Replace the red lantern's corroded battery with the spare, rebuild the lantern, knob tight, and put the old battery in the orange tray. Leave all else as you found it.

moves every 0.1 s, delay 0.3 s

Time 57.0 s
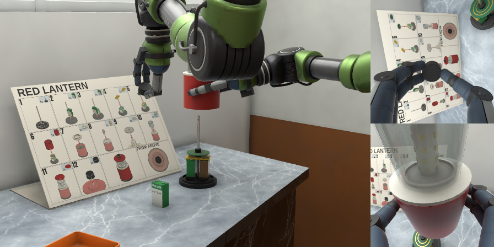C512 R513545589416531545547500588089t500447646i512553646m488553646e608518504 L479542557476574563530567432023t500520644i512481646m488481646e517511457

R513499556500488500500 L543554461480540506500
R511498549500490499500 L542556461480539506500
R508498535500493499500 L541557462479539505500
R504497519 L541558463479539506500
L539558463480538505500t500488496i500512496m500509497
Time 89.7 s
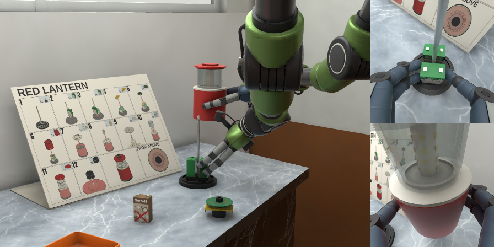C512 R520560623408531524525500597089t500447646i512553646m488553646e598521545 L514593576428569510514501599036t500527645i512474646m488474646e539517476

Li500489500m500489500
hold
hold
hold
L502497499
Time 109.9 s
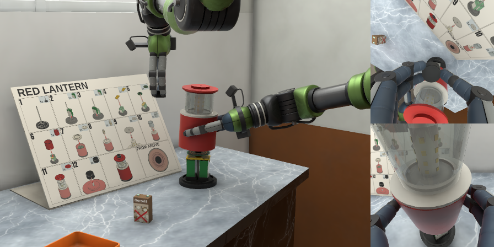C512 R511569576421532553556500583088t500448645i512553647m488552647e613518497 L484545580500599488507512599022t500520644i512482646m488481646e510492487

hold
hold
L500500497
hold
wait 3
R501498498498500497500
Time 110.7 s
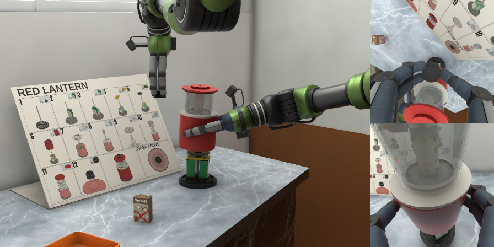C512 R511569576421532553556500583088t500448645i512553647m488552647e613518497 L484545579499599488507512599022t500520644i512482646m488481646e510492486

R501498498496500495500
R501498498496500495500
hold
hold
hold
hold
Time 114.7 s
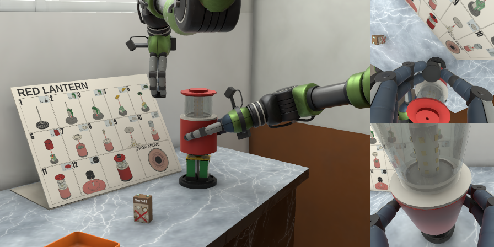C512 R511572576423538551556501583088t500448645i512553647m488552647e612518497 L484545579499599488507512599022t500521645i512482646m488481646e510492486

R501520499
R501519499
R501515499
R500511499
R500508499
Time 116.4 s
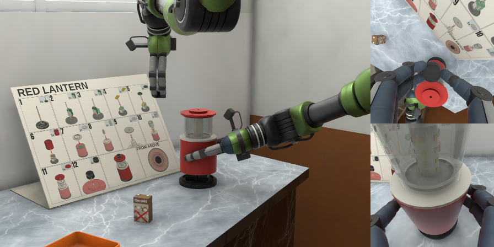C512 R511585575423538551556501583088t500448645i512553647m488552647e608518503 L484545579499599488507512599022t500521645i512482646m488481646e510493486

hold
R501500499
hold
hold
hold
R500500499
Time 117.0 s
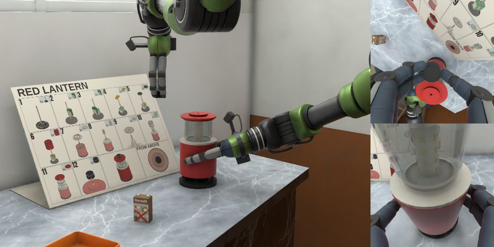C512 R511587575423538551556501583088t500448645i512553647m488552647e607518504 L484545579499599488507512599022t500521645i512482646m488481646e510493486

R500501499
R500503499
R501504499
R501504499
R501504499
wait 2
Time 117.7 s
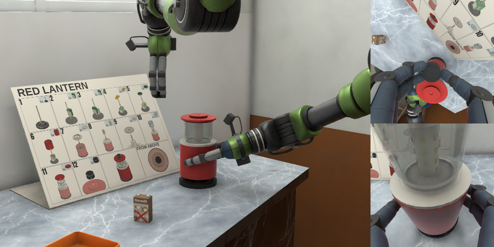C512 R511589575423538551556501583088t500448645i512553647m488552647e607518505 L484545579499599488507512599022t500521645i512482646m488481646e510493486

R500499499
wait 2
R499499499
R499500500
R499501500
R500502500
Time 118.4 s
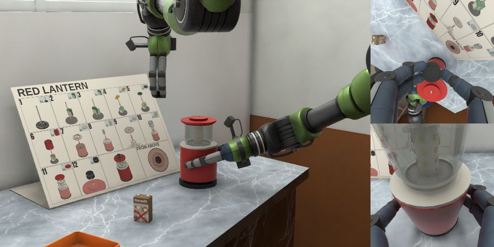C512 R511590575423538551556501583088t500448645i512553647m488552647e606518505 L484545579499599488507512599022t500521645i512482646m488481646e510493486

R500504500
R500505499
R500504499
hold
hold
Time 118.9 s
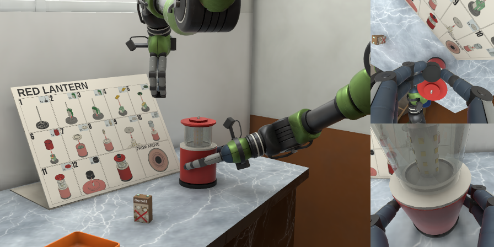C512 R511591576423538551556501583088t500448645i512553647m488552647e606518506 L484545579499599488507512599022t500521645i512482646m488481646e510493486

hold
L512500498
L525502497501499500500
L540505496502499500500
L548506496
L552510495503499500500
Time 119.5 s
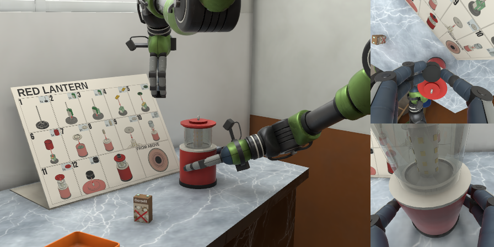C512 R511592576423538551556500583088t500448645i512553647m488553647e605518507 L485545579499599488507512599022t500521645i512482646m488481646e510493486

L551514495
L539520496
L525523497501500500500
L512518498
hold
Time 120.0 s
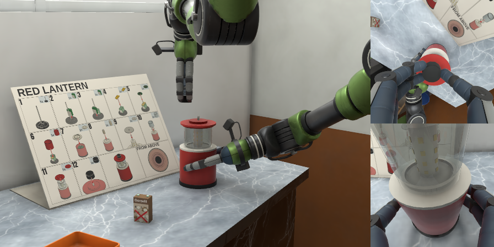C512 R511592576423538551556500583088t500448645i512553647m488552647e605518507 L503548578499600491505509599022t500521645i512482646m488481646e519499481

hold
hold
hold
hold
hold
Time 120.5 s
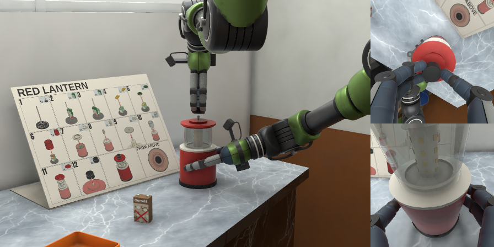C512 R511592576423538551556500583088t500448645i512553647m488552647e605518507 L509555578499600492505508600022t500521645i512482646m488481646e522500479

hold
L499499500
hold
hold
L500499499
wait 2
L500501498503500501500
L500502498505500501500
L500505498505500501500
L500506498
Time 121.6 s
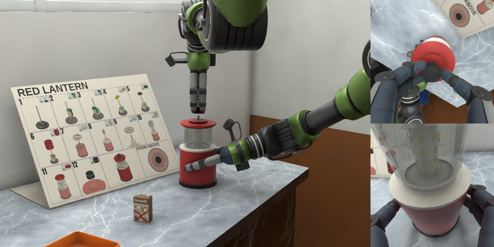C512 R511592576423538551556500583088t500448645i512553647m488552647e605518507 L509555578499600492505508600022t500521645i512482646m488481646e522500479

L500508498
L500508499
hold
hold
hold
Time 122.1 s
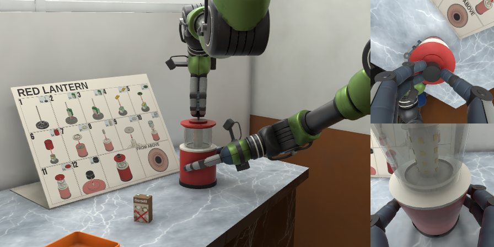C512 R511592576423538551556500583088t500448645i512553647m488552647e605518507 L509557578498600497505504600022t500521645i512482646m488481646e522502476

hold
L501500499500519500500
L501500499500539500500
L501500499500555500500i500514494
L501500499500561500500
L501499499500562499500
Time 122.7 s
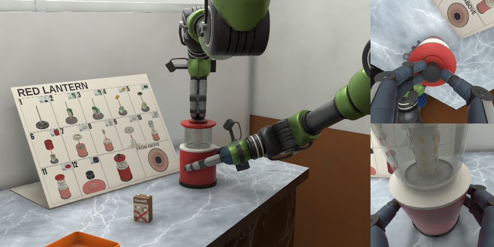C512 R511592576423538551556500583088t500448645i512553647m488553647e605518507 L509558578498600497509504600022t500521645i512482646m488481646e522502476

L501499499500562499500
L501499498500562499500
L500499498500562499500
L500499498500563499500
L500499498500559499500t500485495i500515494m500513495
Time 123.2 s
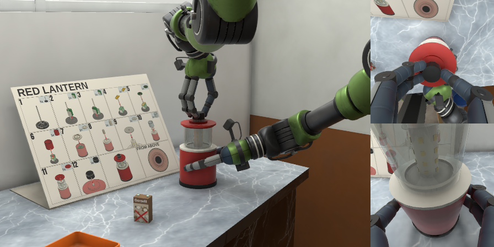C512 R511592576423538551556500583088t500448645i512553647m488553647e605518507 L509558577496600498578504563022t500521645i512482646m488481646e517497483

L501499498500543499500
L501499498500524500500
hold
hold
hold
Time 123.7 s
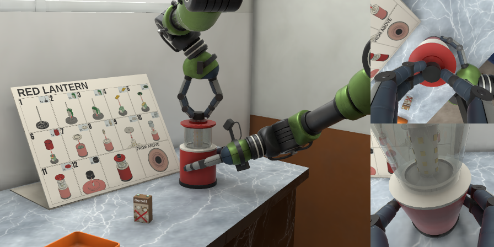C512 R511592576423538551556500583088t500448645i512553647m488552647e605518507 L510558577497600502599503485022t500521645i512482646m488481646e513482497

hold
Lt500492498i500508497m500507498
Lt500501500i500501500m500501500
Lt500502500i500499500m500499500
Lt500503500i500498500m500498500
Lt500503500i500497500m500497500
Lt500504500i500496500m500496500
Lt500502500
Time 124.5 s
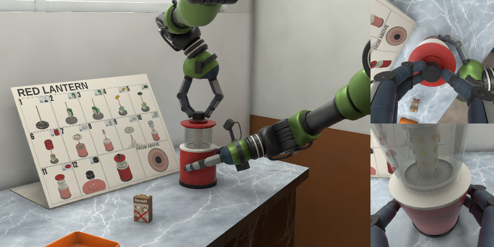C512 R511592576423538551556500583088t500448645i512553647m488552647e605518507 L510558577497600502597503477026t500523645i512480646m488479646e513480498

Li500497500m500497500
Lt500501500i500497500
hold
L500499499500490503500m500499500
L501498499500471508500t500501501
L501499499499453511500
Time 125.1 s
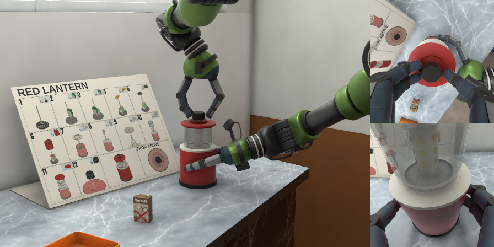C512 R511592576423538551556500583088t500448645i512553647m488552647e605518507 L510558577497600502597504477035t500526645i512475647m488475646e513480498

L502498499499442509500
L501498500499438505500
L501499500500437502500
L499500500500436501500
L499500500499436501500
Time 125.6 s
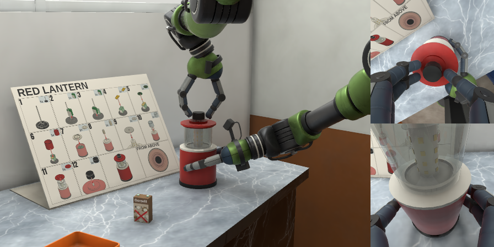C512 R511592576423538551556500583088t500448645i512553647m488552647e605518507 L510558577487599496596514526037t500528646i512474647m488474646e516489492

L499499501499437501500
L500499500499437501500
L500499501500448501500
L500499500500466500500
hold
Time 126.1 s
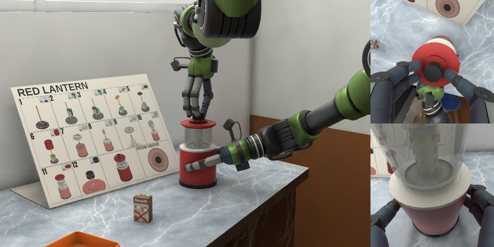C512 R511592576423538551556500583088t500448645i512553647m488552647e605518507 L509558577494599484539517590037t500528646i512474647m488474646e520495485

hold
hold
hold
Lt500495500i500504500m500504500
Rt500534496i500472498m500472498 Lt500494500i500505500m500505500
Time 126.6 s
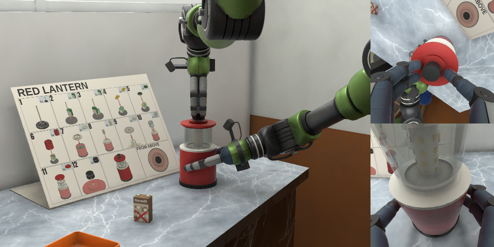C512 R511592576423538551556500583088t500448645i512553647m488552647e605518507 L509558578500598483502517598037t500528646i512474647m488474646e521496485

Lt500494500i500505500
Lt500495500i500505500m500505500
Lt500497499i500501500m500501500
Lt500489496i500507498m500507498
L500500498500504501500t500482492i500513495m500513495
L501500498500523501500t500482492i500514495m500513495
L501500497500546500500t500482493m500514496
L501500497500565500500t500481492i500514495
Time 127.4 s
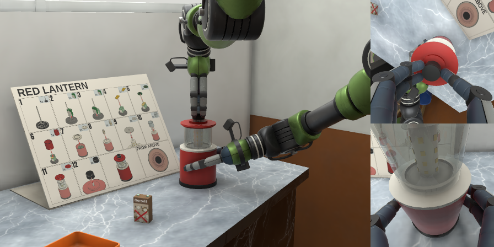C512 R511592576423538551556500583088t500448645i512553647m488553647e605518507 L509558578500598483503517598026t500522646i512479647m488479647e521496485

L501500497500573500500t500480492i500515495m500515495
L501500497500576499500
L501500497500577499500
L500500496500577499500
L500500496500577499500t500481492i500514495m500513495
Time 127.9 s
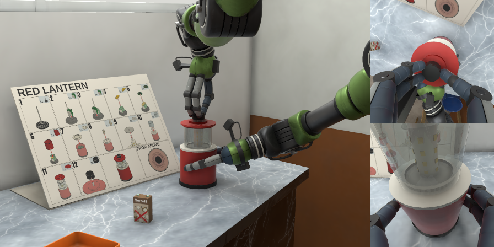C512 R511592576423538551556500583088t500448645i512553647m488552647e605518507 L510558578489598485557518580022t500520645i512481646m488481646e520494486

L499500496500577499500
L499500497499577499500
L498500497499576499500
L498499497499576499500
L498499497499576500500t500480492i500515495m500515495
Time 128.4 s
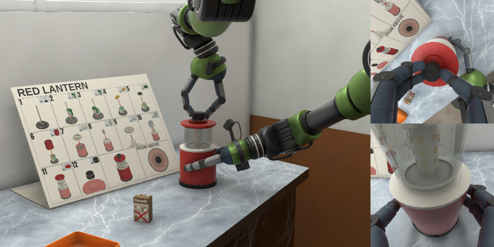C512 R511592576423538551556500583088t500448645i512553647m488553647e605518507 L510558577481598503598519489022t500520645i512481646m488481646e518487493

L498499498499577500500
L498500498499577500500
L498500499499577501500
L498500499499577501500
L498500499499577501500
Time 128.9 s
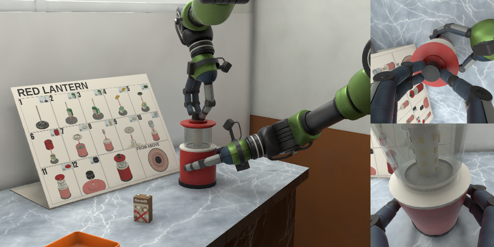C512 R511592576423538551556501583088t500448645i512553647m488553647e605518507 L509558577493598517538519409022t500520645i512481646m488481646e519479500

L499500500499577501500
L499500501500577501500
L500500501500577501500
L500500501501577501500
L501500501501577502500
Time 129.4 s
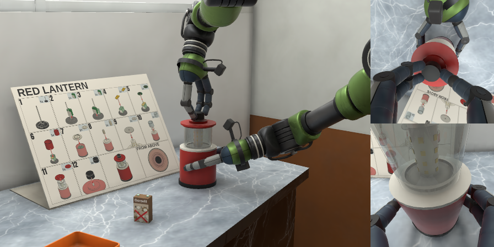C512 R511592576423538551556501583088t500448645i512553647m488553647e605518507 L509558577512598514439518423022t500520645i512481646m488481646e522482498

L501500501501577501500
L501500501501577501500
L501500500501577501500
L502500500501577501500
L502500500502573501500t500481493
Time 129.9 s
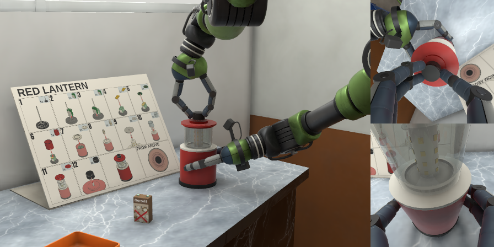C512 R511592576423538551556501583088t500448645i512553647m488553647e605518507 L509558577519598499402519506022t500520645i512481646m488481646e524491491

L501500500502553500500
hold
L500500499
hold
Lt500482493i500514495m500513496
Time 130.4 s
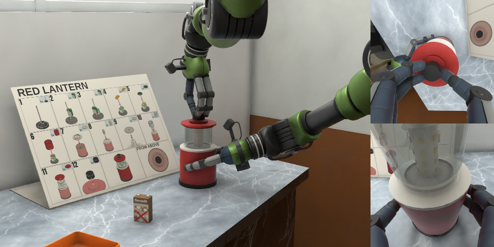C512 R511592576423538552556500583088t500448645i512553647m488553647e605518507 L509558578506598483462518591022t500520645i512481646m488481646e523496485

hold
Lt500491497i500507498m500507498
Lt500499500i500501500m500501500
Lt500501500i500499500m500499500
Lt500502500i500497500m500497500
Lt500503500i500496500m500496500
Lt500503500i500496500m500496500
Lt500503500
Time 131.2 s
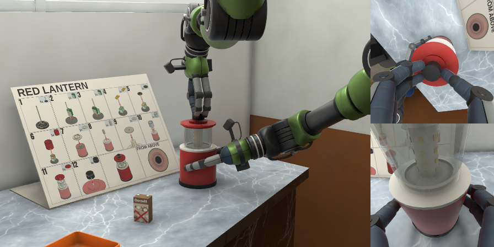C512 R511592576423538551556500583088t500448645i512553647m488553647e605518507 L509558578505599484471517594025t500522645i512480646m488480646e522496485

Li500498500
Lt500502500m500499500
Li500499500m500499500
L500499499500488500500i500499500m500498500
L499499498500465500500
L499499497500444500500
L498499497500430500500
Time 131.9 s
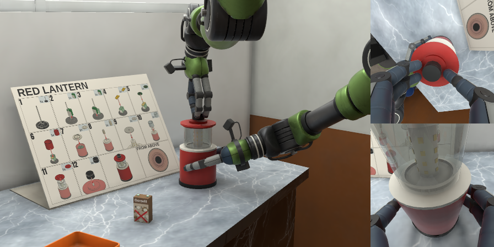C512 R511592576423538551556500583088t500448645i512553647m488553647e605518507 L509559578505599484471517594035t500527645i512475646m488475646e522496484

L498499498500426501500
L498499498500424501500
L499499498500424501500
L499499497500424501500
L500499497500424501500
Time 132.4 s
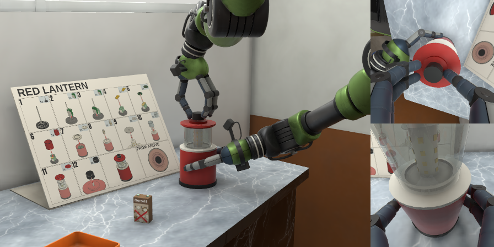C512 R511592576423538551556500583088t500448645i512553647m488553647e605518507 L509559577516598490417519553037t500527645i512474646m488473646e524494487

L500498497499424501500
L500498497499424500500
L500498497499424500500
L501499497499424500500
L501499497499424500500
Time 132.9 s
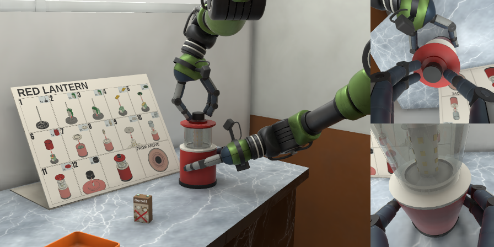C512 R511592576423538551556500583088t500448645i512553647m488553647e605518507 L509559577517598508409518463037t500527645i512474646m488473646e524486495

L502499498499424500500
L502498498500424500500
L502498498500424499500
L501498498500424499500
L501499499500424499500
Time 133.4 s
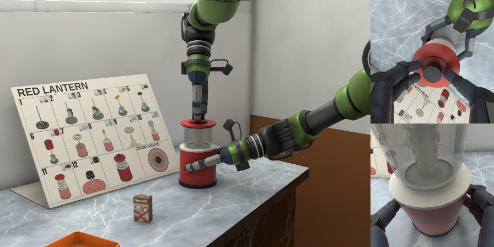C512 R511592576423538551556500583088t500448645i512553647m488553647e605518507 L509559577500598518499518402037t500527645i512474646m488473646e520478501

L501499500500424499500
L501500500500424499500
L501499500501424499500
L501499500501424499500
L500499500501424499500
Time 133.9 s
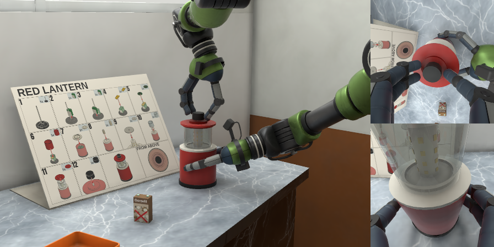C512 R511592576423538551556500583088t500448645i512553647m488553647e605518507 L510558577485598511580519443037t500527645i512474646m488473646e518483497

L500499500501424499500
L499500500501424499500
L499499500501425500500
L499499500501425500500
L500499501501437500500
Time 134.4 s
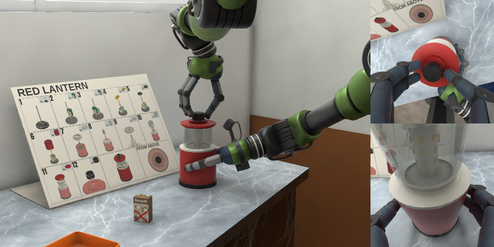C512 R511592576423538551556500583088t500448645i512553647m488553647e605518507 L509558577485598490584518552037t500527645i512474646m488473646e518492489

L500499501502459500500
hold
hold
hold
hold
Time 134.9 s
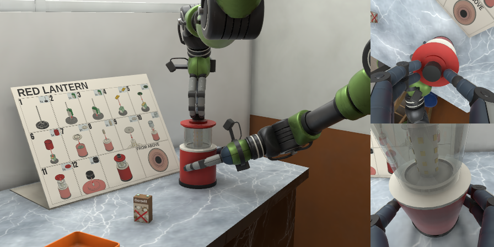C512 R511592576423538551556500583088t500448645i512553647m488553647e605518507 L509558578499598482508518598037t500527645i512474646m488473646e521496485

Lt500496500i500504500m500503500
Lt500495500m500504500
Li500504500
Lt500495500i500504500m500504500
Li500504500m500504500
Lt500501500i500499500
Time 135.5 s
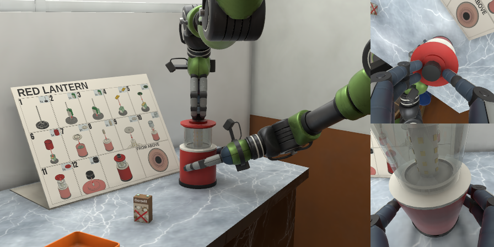C512 R511592576423538551556500583088t500448645i512553647m488553647e605518507 L509558578499599483502517599032t500524645i512477646m488475646e521496484

Lt500495498i500504499
Lt500484494i500512496m500510497
Lt500480492i500515495m500513496
Lt500482493
L500499498500504500500m500511496
L501499498500524500500t500484494i500513496
L501500497500547500500
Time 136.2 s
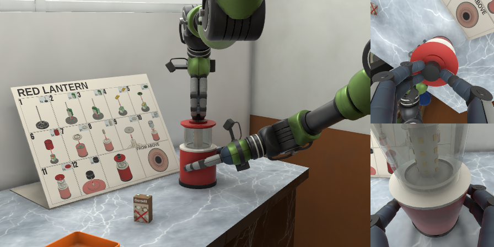C512 R511592576423538551556500583088t500448645i512553647m488553647e605518507 L509558578499599483502517599023t500520644i512480646m488480646e521496484

L501500497500565500500t500482493i500514495m500512496
L501500497500573500500t500480492i500516494m500513495
L501499497500576499500t500479491i500517494m500515495
L501499497500576499500
L500499497500577499500
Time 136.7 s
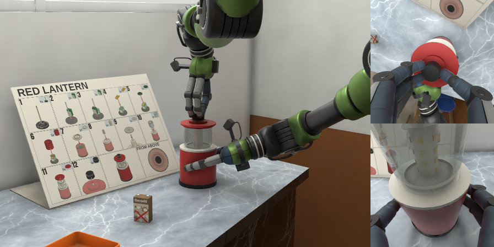C512 R511592576423538551556500583088t500448645i512553647m488552647e605518507 L509559578491598485549518585023t500520644i512480646m488481646e520495485

L500500497500577499500
L499499497500577499500
L499499497499576499500
L499500497499576499500
L498500497499576500500
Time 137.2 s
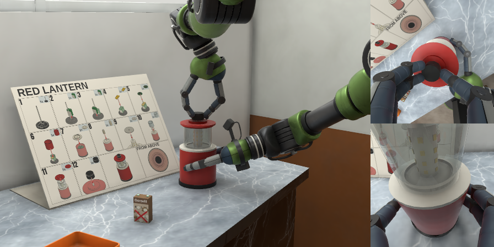C512 R511592576423538551556500583088t500448645i512553647m488553647e605518507 L510559577481598501598519499022t500520644i512480646m488481646e518489492

L498499497499577500500
L498499497499577500500
L498499498499577500500
L498500499499577501500
L498500499499577501500
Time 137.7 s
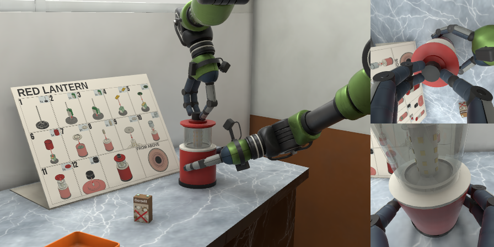C512 R511592576423538551556501583088t500448645i512553647m488553647e605518507 L509559577491598517547519414022t500520644i512480646m488481646e518480499

L498500500499577501500
L498500500500577501500
L499499501500577501500
L499500501500577502500t500480492i500516494m500514495
L500500501500577502500
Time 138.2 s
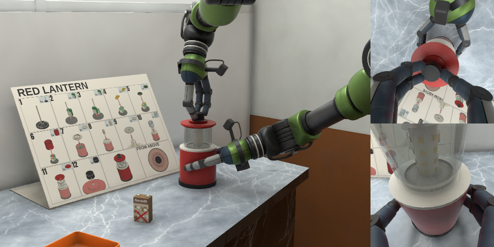C512 R511592576423538551556501583088t500448645i512553647m488553647e605518507 L509559577510598515447518417022t500520644i512480646m488481646e521480500

L500500501501577501500
L501500501501577501500
L501500501501577501500
L501500501501576501500
L501500501501576501500
